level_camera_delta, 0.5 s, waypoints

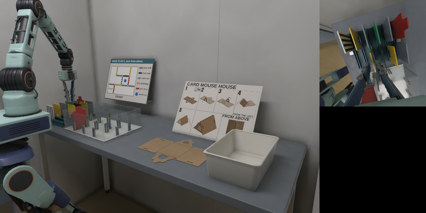R -582 270 1433, -1 100 0, 61 0 79, 19. Base. Camera 427, -1 23 97, 100 2 0

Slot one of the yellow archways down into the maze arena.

R500552500500500499500 B500500500
